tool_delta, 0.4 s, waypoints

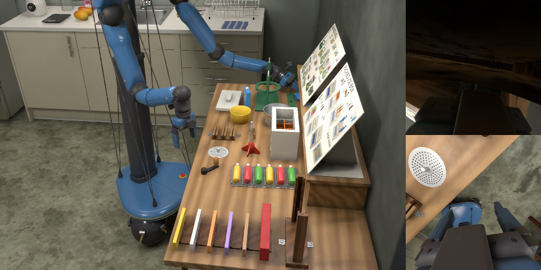R -112 987 1546, 0 100 0, -66 0 -76, 94. L 516 1035 2105, 79 38 -48, 52 0 85, 14. Base. Camera 1063, -2 53 85, 100 3 0

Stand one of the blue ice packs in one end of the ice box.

R500500500 L495487507508496502501 B500500500
